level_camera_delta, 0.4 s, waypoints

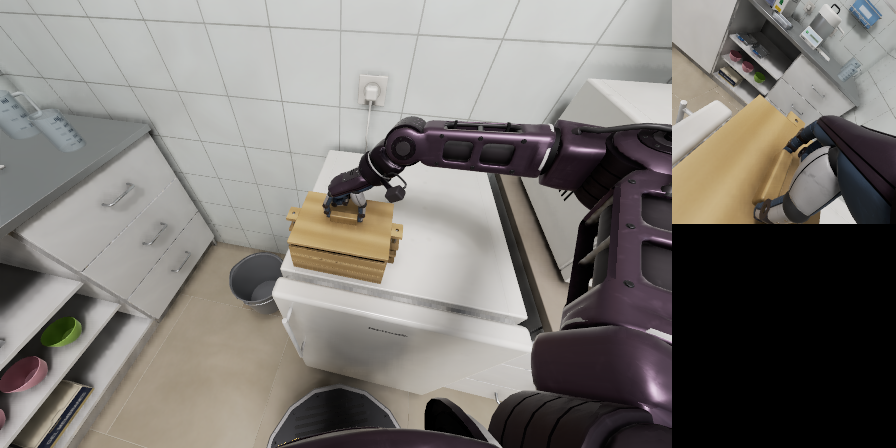R 16 386 349, 0 100 -3, -98 1 21, 37, tips 13 5 105, 13 72 106, 5 38 53, -9 36 47, -18 35 43. Base. Camera 513, 0 77 64, 100 0 0

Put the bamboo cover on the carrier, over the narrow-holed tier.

R500502501500500500485t501525497i502477497m500500501r500500500l500500500 B500500500
